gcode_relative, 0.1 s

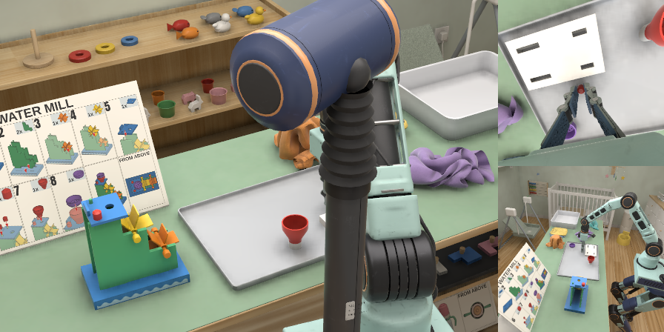R 544 -111 33, 0 -3 -100, -18 98 -2, 16. Base. Camera -823 464 1070, 81 -22 -54, -29 -96 -3

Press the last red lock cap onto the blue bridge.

G91 G1 X0.0 Y0.0 Z0.0 A0.0 B0.0 C0.0 S0.0
